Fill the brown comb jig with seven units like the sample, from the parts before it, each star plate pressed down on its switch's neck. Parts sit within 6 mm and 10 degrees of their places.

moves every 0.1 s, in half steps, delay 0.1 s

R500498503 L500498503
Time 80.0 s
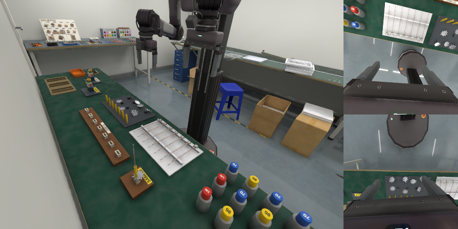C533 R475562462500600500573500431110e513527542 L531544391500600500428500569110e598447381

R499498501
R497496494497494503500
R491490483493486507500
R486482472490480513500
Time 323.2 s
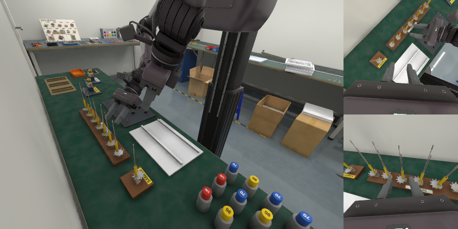C533 R450592375455556430416500554044e471523495 L489553347467591524530485594032e579463312

L424496540504552524500e432506515
L422510542503546523500e425514522
L421524543502538518500e415524526
L425534541503530514500e417530536
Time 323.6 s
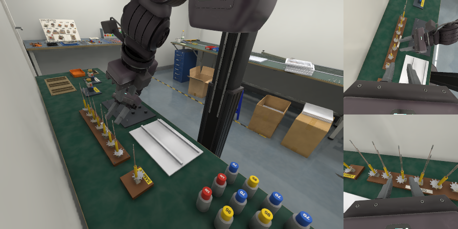C533 R450592376455556430416500554044e471524495 L471554355465584541566491575032e565465315

L431538539501522513500e422530539
L435540537501518510500
L438540537500516508500
L451532530499514507500
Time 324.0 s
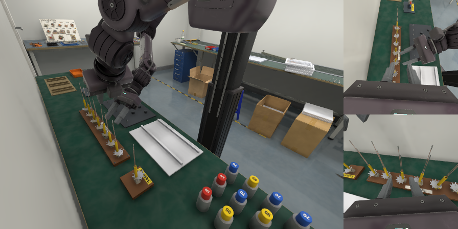C533 R450592376455556430416500554044e471524495 L454562364466580549580497560032e547471323

L468520519500510506500
L484510507
hold
hold
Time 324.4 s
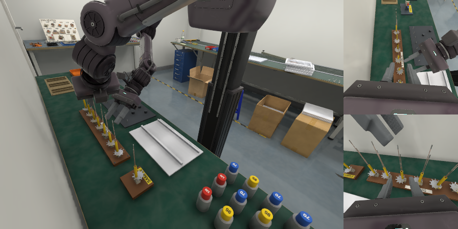C533 R450592376455556430416500554044e471524495 L446567369467579552585500553032e538476331

hold
hold
hold
L504496501
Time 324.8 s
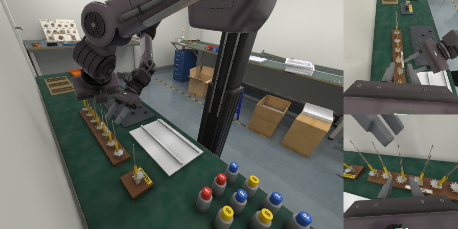C533 R450592376455556430416500554044e471524495 L446568368467579552585500553032e538476331

L506496500
hold
hold
hold
R494514486500504500500 L500516506
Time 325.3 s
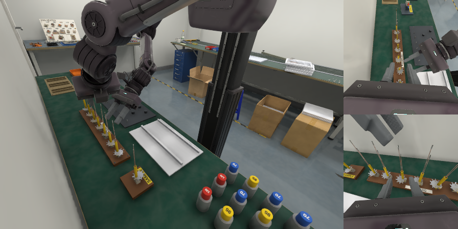C533 R450592376455556430416500554044e471524495 L446567368467579552584500553032e539476330

R487532473500510500500 L496534513
R483536469500510500500 L494540514
R483532475500508500500 L494536511
R487524482 L494524509
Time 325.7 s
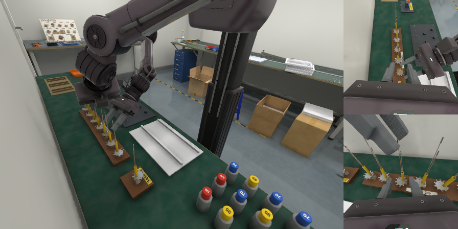C533 R448596372452556432418500558044e474528488 L445572370467579552585500553032e536480333

R496514490 L499510504
R500506497 L503502503
hold
hold
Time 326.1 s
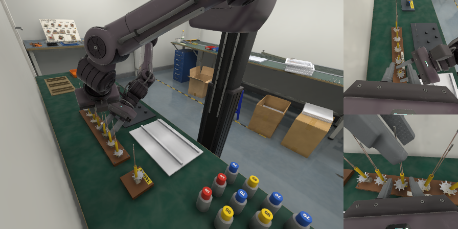C533 R445602368451556433420500560044e475530484 L444577372467579552585500553032e535483336

L503498500500500500468
hold
hold
hold
hold
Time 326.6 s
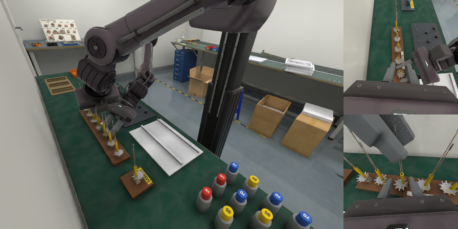C533 R445602368451556434420500560044e475529484 L444577371467579552585500553021e535483336

hold
hold
R503498500500500500482
hold
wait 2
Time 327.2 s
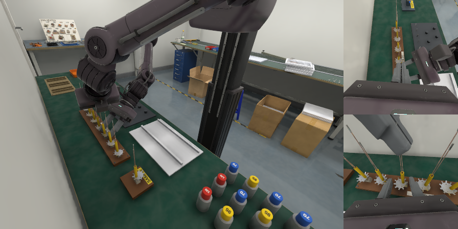C533 R445602368451556434420500560044e475529484 L444577371467579552584500554001e535483336

hold
hold
hold
hold
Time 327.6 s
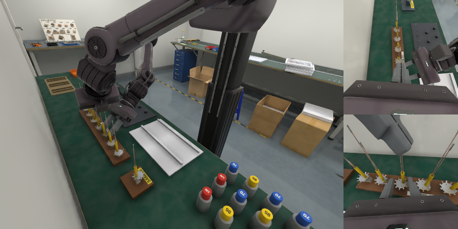C533 R446602368451556433420501560036e475529484 L444577371467579552584500553001e535483336

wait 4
L506498500
hold
hold
R500496500 L506502500
R500492500 L506506500
R499488499 L507510499
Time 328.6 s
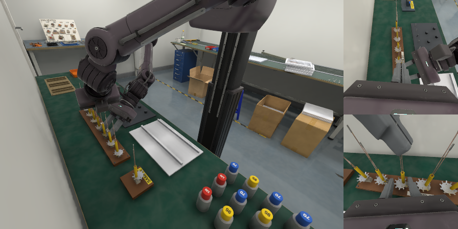C533 R446602368451556433420500560036e475529484 L444577371467579552584501554001e535483335

R499482499 L507512499
R497478497 L507514499
R499486499 L507516499
R500496497
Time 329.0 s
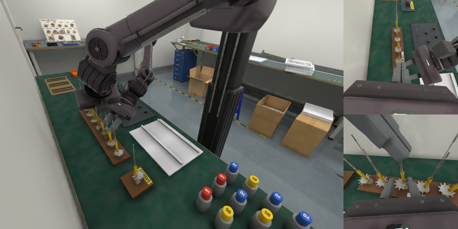C533 R445599368451556434420501560036e474529485 L444577371466578553585501553001e535483336

hold
hold
R500500500
hold
R501500501499500501500 L507512501
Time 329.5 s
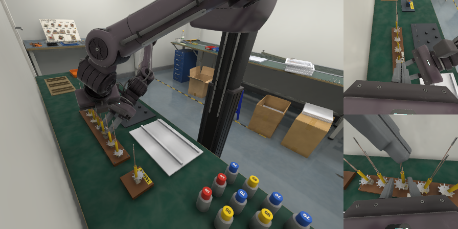C533 R445598368451556433420500560036e474529484 L444577371466578553585501553001e535484336

R503500503 L506508503
L506502503
L506500503499500499519
hold
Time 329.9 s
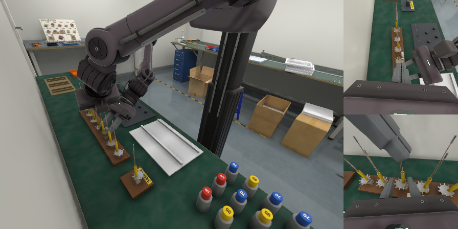C533 R445599368450555433420500560036e474529485 L444577371466578552585500553001e535483336

L504498501
hold
hold
hold
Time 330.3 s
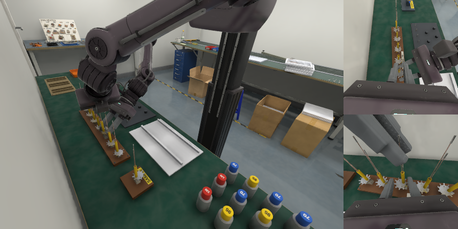C533 R445599368450555433420500560036e474529485 L444577371467579552585500553020e535483335

L503496500
R503498500 L506482497
L510462493
L517436486e518458473
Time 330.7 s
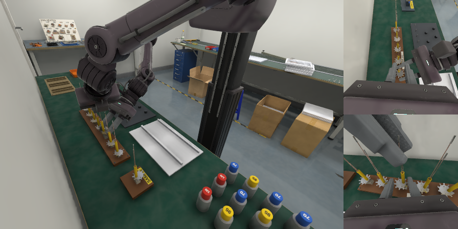C533 R445599368450555433420500560036e474529485 L444576371467579552585500553020e536482335

L530418479e529442462
R503498500500504500500 L558428470
R503498500500510500500 L582448463
R501498499500518500500 L593458457
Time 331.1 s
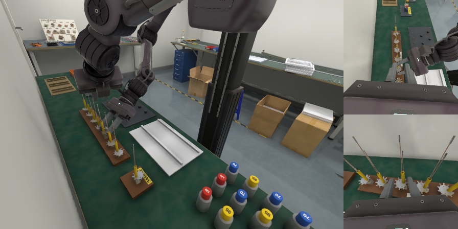C533 R445599368450555434421501561036e474529485 L451561366467579552584500554020e544471325

R501498499500528500500 L594462456
R500500500500532503500 L594464458
R499500501500534503500 L596466460e588472474
R497500500500534500500 L596474460e589474478
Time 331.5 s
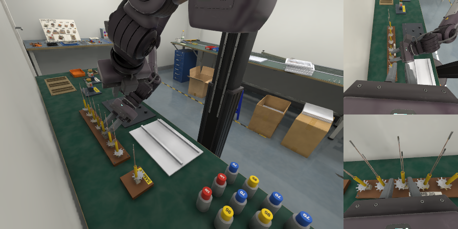C533 R445599367438555444433501574036e479533479 L471552357466579552584501554020e565464315

R499500501500534500500 L597482461e590482485
R499502501500532500500 L599492463e590490491
R500504503500528500500 L600502464e586496498
R500504503500520500500 L599506465
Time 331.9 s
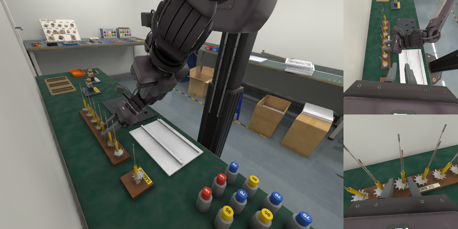C533 R445599367427555459452501588036e486537467 L490548349466579552584501554020e587460312

R500506503500512500500 L592508470
R499504504 L569506478e558514510
R499504504 L544502487e534512508
R497506503 L518500496e516508501
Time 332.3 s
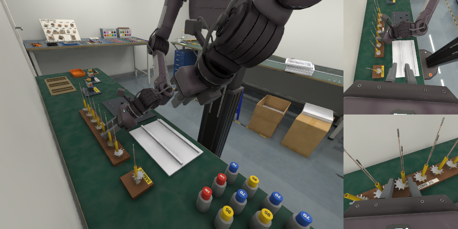C533 R445600367422555469464501593036e490537461 L511549341466578552584501554020e605461313

L503500500
hold
hold
hold
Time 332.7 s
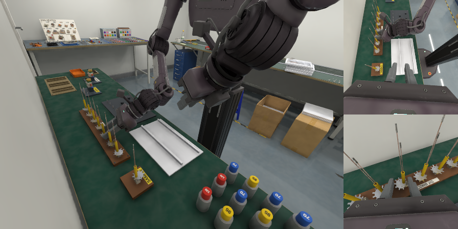C533 R444601367423555469464501593036e490537461 L515550340467579552585500553020e607463314

R500500503 L501498504
hold
R499500504
hold
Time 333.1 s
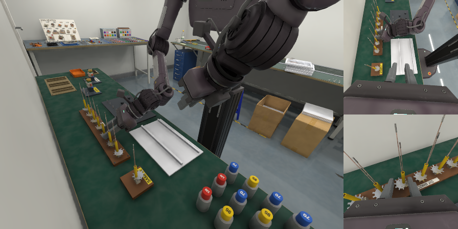C533 R444601367422555469464501593036e490537461 L515550340467579552585500553020e607463314

hold
R500500503500500500510
R500500503500500500508
hold
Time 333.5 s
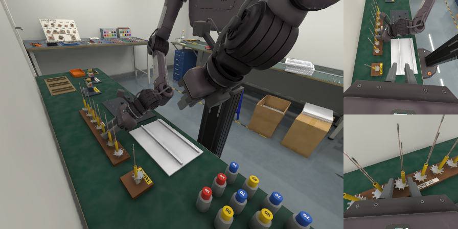C533 R444601368423555469464501593036e490537461 L515550340467579552585500553020e607463314

hold
hold
hold
R500496503
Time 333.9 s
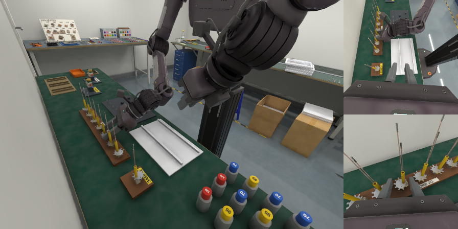C533 R444602368423555469464500593044e490537461 L515550340467579552585500553020e607463314

R503488503501496499500
R503482506503488494476
R501482507507480487500
R499486507510472484500
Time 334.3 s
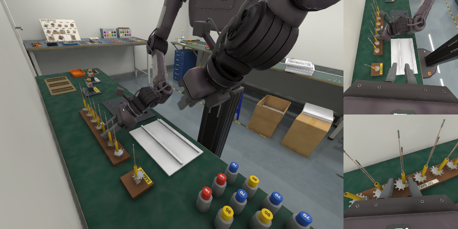C533 R445600368425557467460500592037e488537465 L515550340467579552585500553020e607463314

R499490507511470483500
R497494506508470483500
R497496506507476487500
R497498506506486491500
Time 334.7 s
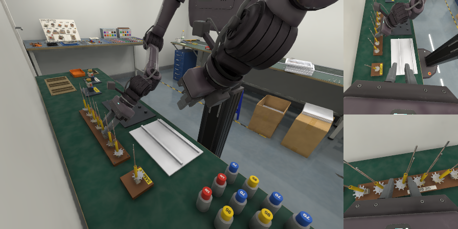C533 R444598369441569457441499581036e482535477 L515550340467579552585500553020e607463314

R499500504501494496500
hold
R499500504500500500500
hold
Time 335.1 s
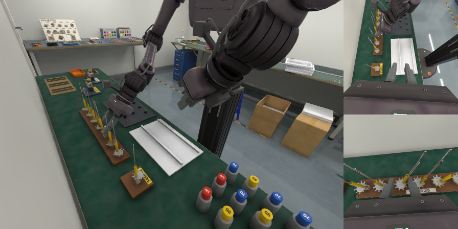C533 R444597369447572455435500576036e482534481 L515550340467579552585500553020e607463314

hold
hold
R500500500497508506500
R500500500494516509500
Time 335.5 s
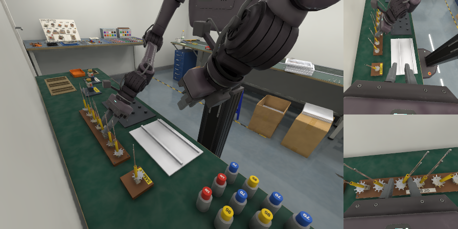C533 R444597369447572455435500576036e482534481 L515550340467579552585500553020e607463314

R501498499492520511500
R501498499492522514500
R503498497492524514500
R503498497492522514500
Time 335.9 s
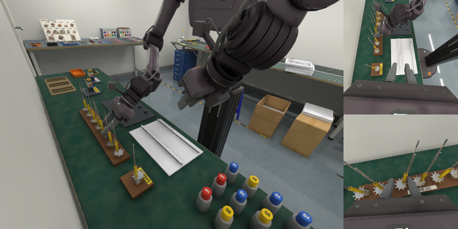C533 R444598368435565460447500585036e483535474 L515550340467579552585500553020e607463314

R503498500493518510500
R501498501496514507500
hold
R500498503499502501500
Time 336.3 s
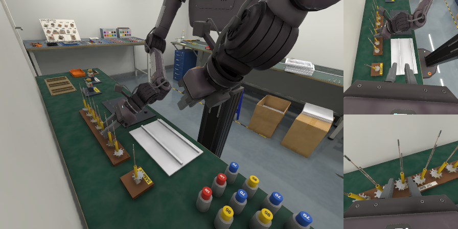C533 R444598368426558466458501591036e486536465 L515550340467579552585500553020e607463314

hold
hold
hold
hold
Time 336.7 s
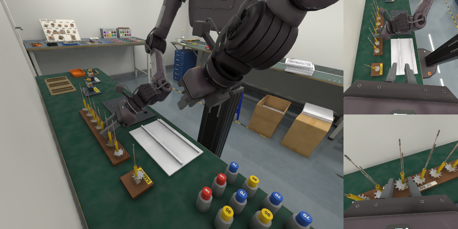C533 R444598368424557467460500592036e486536465 L515550340467579552585500553020e607463314

R501498501
hold
hold
hold
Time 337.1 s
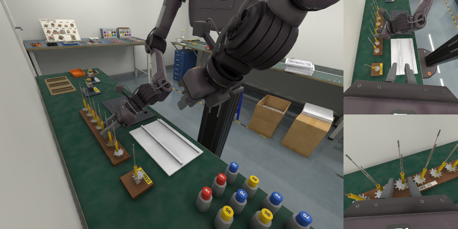C533 R444597368425557467460500592036e486536465 L515550340467579552585500553020e607463314

R500502503
R501508501
R501510501
R500508503
R500504503
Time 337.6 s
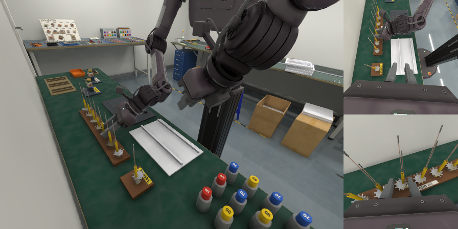C533 R444599368424557467460500592036e487537464 L515550340467579552585500553020e607463314

hold
R503500503
R503500503500500500510
R500498503
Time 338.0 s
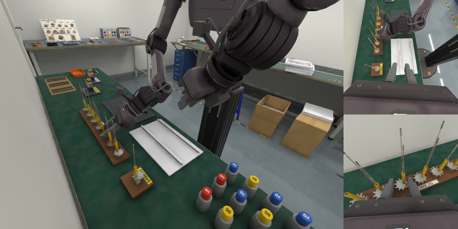C533 R445600368425557467460500592036e487537464 L515550340467579552585500553020e607463314

hold
hold
hold
hold
